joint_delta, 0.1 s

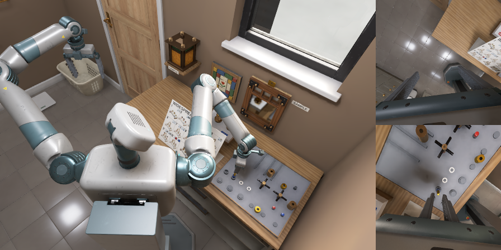R joints 96 0 123 137 112 63 146, 296 -476 125, 0 0 -100, -96 28 0, 26. L joints 129 44 -112 89 -63 98 -139, 605 323 514, 0 0 -100, 0 -100 0, 128. Torso joints 822. Base. Camera -328 -185 1279, 63 -1 -78, 2 -100 2

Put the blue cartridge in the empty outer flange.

R491501507495510500499500 B500500500
